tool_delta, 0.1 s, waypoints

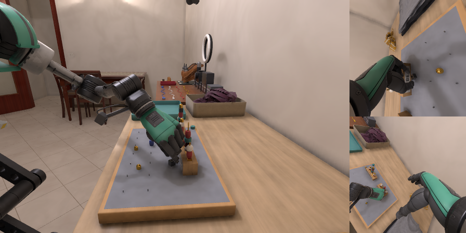R -19 -107 363, 0 100 0, 86 0 50, 96, tips 15 -12 123, 21 106 124, 4 106 125, -13 107 122, -28 104 102. L -7 262 435, 36 90 25, -58 1 82, 13, tips 15 -27 124, 15 -67 126, 6 -43 74, -10 -40 66, -22 -39 60. Camera 319, 0 32 95, 100 -1 0

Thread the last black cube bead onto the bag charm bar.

R500500501500500501500 L503500506500501500496t500498500i500503500m500500500r500500500l500500500
